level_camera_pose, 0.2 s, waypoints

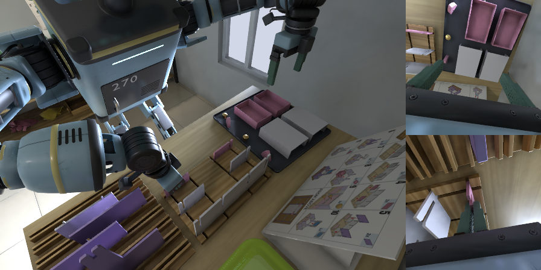R -99 519 290, 18 97 16, -66 0 75, 4. L 230 323 539, 0 100 0, 81 0 58, 110. Base. Camera 1322, -3 73 68, 100 4 0
R475630323518597516434500575004 L558581385500600500581500558110 B500500500

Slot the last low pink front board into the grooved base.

R475630323518597516433500574019
